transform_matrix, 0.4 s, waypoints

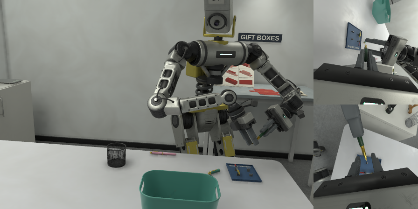R 421 -78 116, 38 38 -84, 92 -10 37, 32. L 416 -11 149, 10 -86 -50, -41 -50 76, 10. Base. Camera 1198 -893 528, -87 42 -25, 43 90 3
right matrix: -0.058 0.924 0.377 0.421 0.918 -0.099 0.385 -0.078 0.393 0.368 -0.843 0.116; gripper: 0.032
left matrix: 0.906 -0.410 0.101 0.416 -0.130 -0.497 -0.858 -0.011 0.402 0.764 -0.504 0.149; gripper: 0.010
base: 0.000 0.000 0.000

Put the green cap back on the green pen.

right matrix: -0.057 0.924 0.377 0.423 0.918 -0.100 0.384 -0.092 0.393 0.368 -0.843 0.108
left matrix: 0.906 -0.410 0.101 0.416 -0.130 -0.497 -0.858 -0.010 0.402 0.764 -0.504 0.149; gripper: 0.006
